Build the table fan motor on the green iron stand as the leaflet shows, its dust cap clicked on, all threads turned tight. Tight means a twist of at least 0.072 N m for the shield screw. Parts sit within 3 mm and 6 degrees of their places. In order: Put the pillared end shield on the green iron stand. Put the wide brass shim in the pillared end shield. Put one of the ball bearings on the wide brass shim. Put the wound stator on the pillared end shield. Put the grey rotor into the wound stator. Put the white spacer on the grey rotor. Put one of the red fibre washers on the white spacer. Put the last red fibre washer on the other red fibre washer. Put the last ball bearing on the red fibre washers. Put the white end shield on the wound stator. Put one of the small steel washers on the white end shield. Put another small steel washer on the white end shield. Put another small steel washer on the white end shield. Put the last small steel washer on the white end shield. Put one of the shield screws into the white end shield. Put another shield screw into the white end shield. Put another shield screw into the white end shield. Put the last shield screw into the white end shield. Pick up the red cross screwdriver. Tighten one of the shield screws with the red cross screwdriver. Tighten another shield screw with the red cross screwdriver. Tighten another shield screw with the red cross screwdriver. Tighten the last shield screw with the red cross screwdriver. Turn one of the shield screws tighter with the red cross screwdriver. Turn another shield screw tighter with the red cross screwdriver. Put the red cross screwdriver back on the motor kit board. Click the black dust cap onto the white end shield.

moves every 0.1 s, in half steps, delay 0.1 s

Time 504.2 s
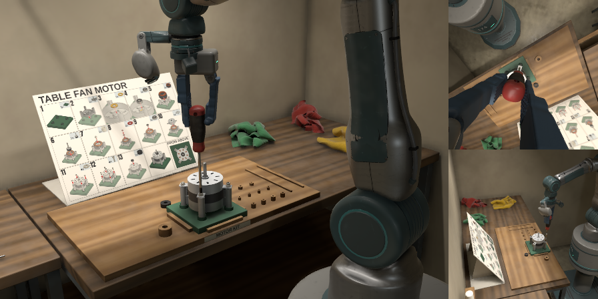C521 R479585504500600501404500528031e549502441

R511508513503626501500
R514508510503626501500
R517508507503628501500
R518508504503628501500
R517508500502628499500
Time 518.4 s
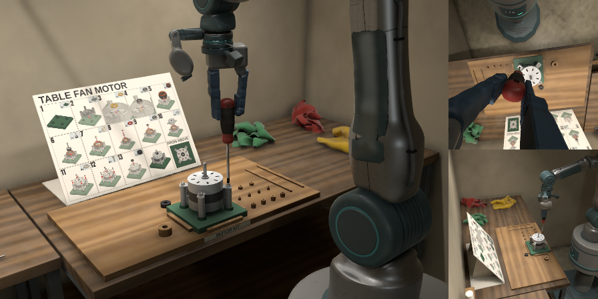C521 R494584514500600501401500490031e553502440

R507508513501628502500
R510506511501628504500
R514508510501626502500
R517508507501626502500
R518508502500628500500
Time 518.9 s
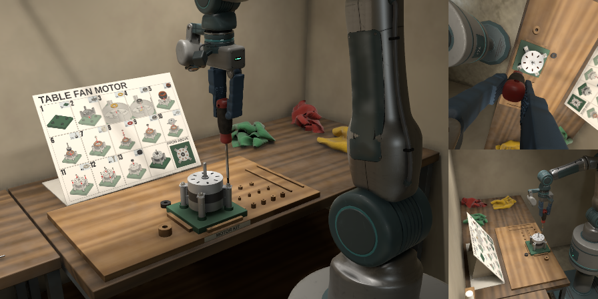C521 R496584518501600501455500589031e552502443

R518508498500628500500
R518508496499628498500
R516508492499620498500
R510506492499578498500
R506506494499534498500
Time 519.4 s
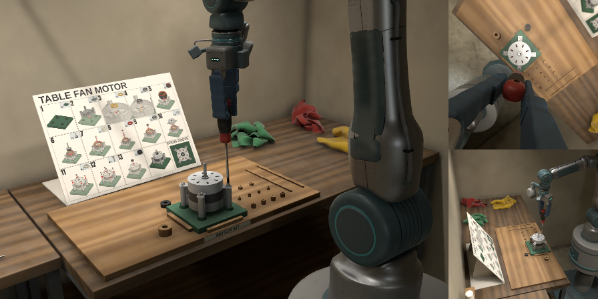C521 R500584518501600500549500587031e553502441

hold
hold
R503500497
R501492497499492498500
R497490499499450498500
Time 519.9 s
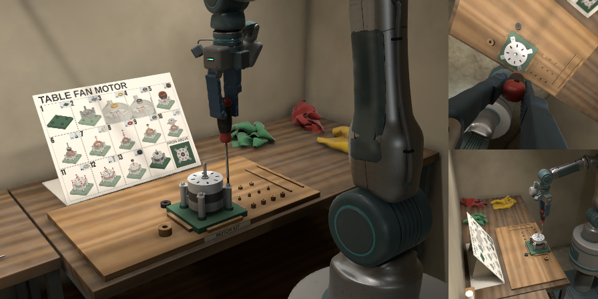C521 R500584518501600500560499580031e553502441

R489490500500406500500
R485494499500380500500
R484496497500376500500
R485498495500374500500
R487498492499374503500
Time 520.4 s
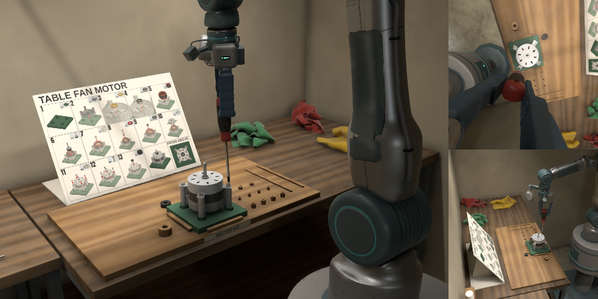C521 R497583518502600501480500598031e552502442

R489496487499374503500
R492496484501374502500
R496498482500374500500
R498498484500376500500
R503498484500376500500
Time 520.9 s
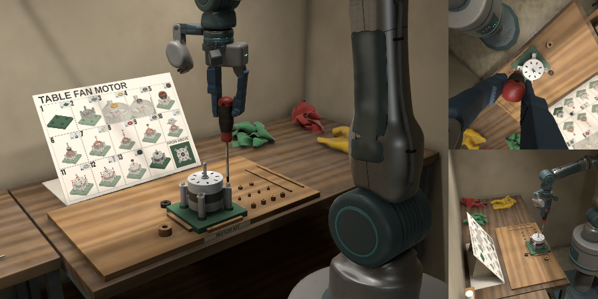C521 R495583514500600501403499526031e553502440

R505498483500374500500
R509498484500374500500
R512496485500374500500
R515496488500374500500
R516498492499374498500
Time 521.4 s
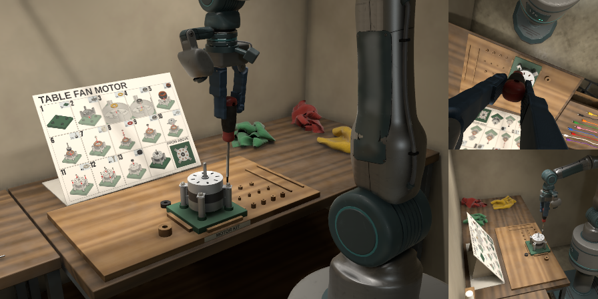C521 R496583511498600500433499426031e555502437

R518498496499374498500
R517498500499374498500
R516496503500374500500
R515498505502374499500
R514498510502374499500
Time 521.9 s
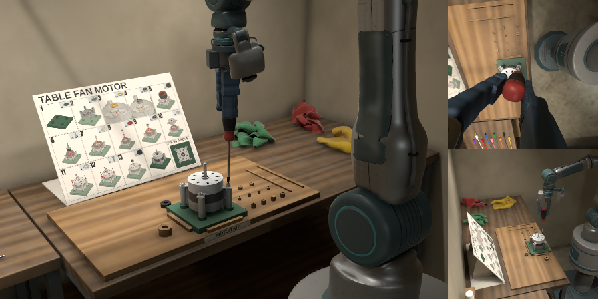C521 R500583511499600498535498406031e556502437

R512498510500374500500
R507496514500374500500
R503498514500374500500
R501498515502374499500
R498498513501382502500
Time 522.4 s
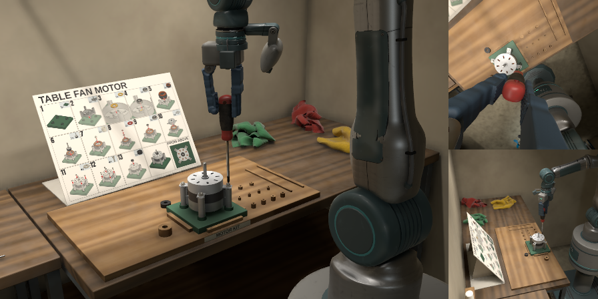C521 R502583514501600498599498489031e555502439

R498496507501422502500
hold
R502498499502494499500
hold
hold
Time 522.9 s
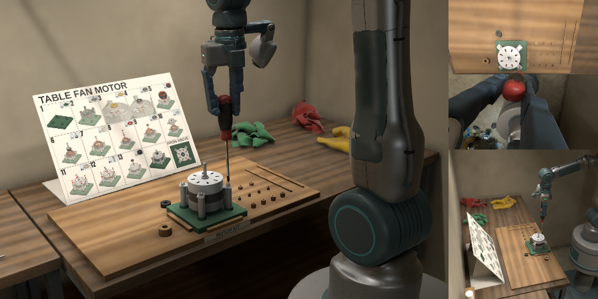C521 R501583516502600499594499534031e554502440

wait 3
R501500497499500503500
R501504497
R501508497
R501510497500508500500
R501508491500548500500
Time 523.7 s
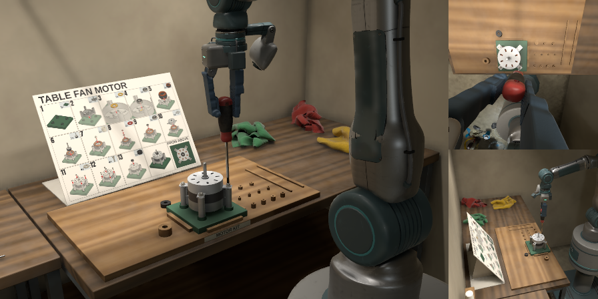C521 R501585516501600499594499534031e554502440

R503506484498594501500
R501506480498620501500
R499506479498626501500
R493506481496626501500
R489506483496628501500
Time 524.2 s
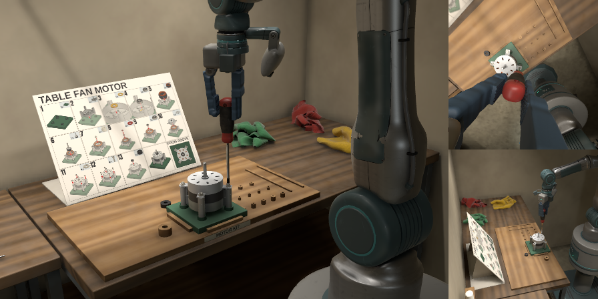C521 R502585513500600499592500461031e556502438

R486506484496628501500
R485506486497628503500
R484504491497626503500
R483504495497626503500
R483504500497628503500
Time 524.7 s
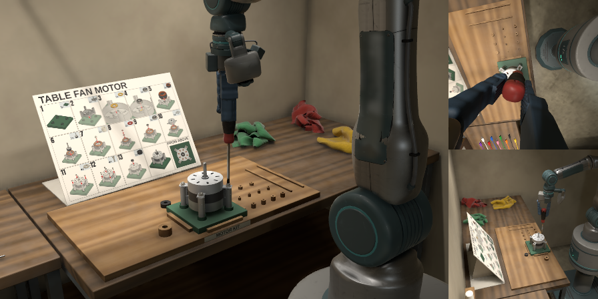C521 R498585511499600500496500400031e556502437

R484504504497628503500
R486504507497628503500
R488504508497626503500
R491504512499626504500
R496504512499628504500
